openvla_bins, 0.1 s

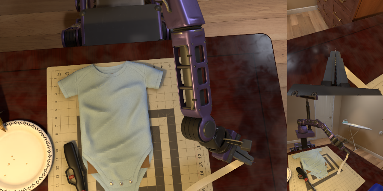R 300 185 913, 69 44 57, -41 89 -20, 2. Camera 1736, 0 -22 -98

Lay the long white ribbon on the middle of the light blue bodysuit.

128 128 127 128 128 128 0
